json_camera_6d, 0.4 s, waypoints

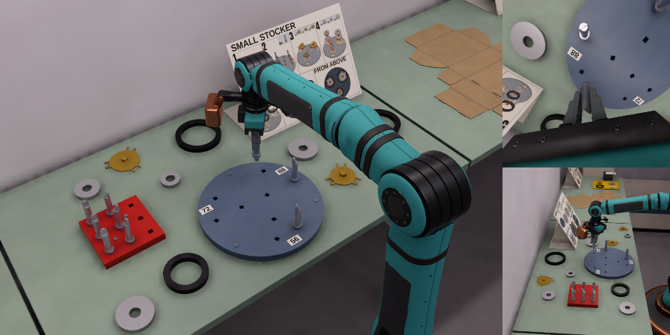R 13 -65 1458, 1 72 69, -11 69 -71, 15. Camera 1899, -2 -72 -69
{"arm": {"position": [0.013, -0.065, 1.458], "rotation": [0.994, 0.064, -0.085, -0.106, 0.692, -0.714], "gripper": 0.015}}

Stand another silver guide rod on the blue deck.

{"arm": {"position": [0.034, -0.045, 1.488], "rotation": [1.000, -0.005, -0.026, -0.015, 0.696, -0.718], "gripper": 0.000}}
